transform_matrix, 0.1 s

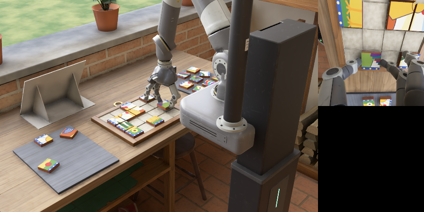R 483 -83 50, 0 -1 -100, 100 4 0, 50, tips 0 -38 176, 30 94 176, 0 35 178, -30 95 176. Base. Camera -649 971 906, 65 -58 -49, -67 -74 -2
matrix: -0.040 0.999 0.003 0.483 0.999 0.040 -0.007 -0.083 -0.007 0.002 -1.000 0.050; gripper: 0.050; thumb: 0.000 -0.038 0.176; index: 0.030 0.094 0.176; middle: 0.000 0.035 0.178; ring: -0.030 0.095 0.176
base: 0.000 0.000 0.000

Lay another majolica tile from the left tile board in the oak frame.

matrix: -0.040 0.999 0.006 0.483 0.999 0.040 0.001 -0.083 0.001 0.006 -1.000 0.043; gripper: 0.035; thumb: 0.000 -0.032 0.175; middle: 0.000 0.026 0.176; ring: -0.030 0.095 0.177
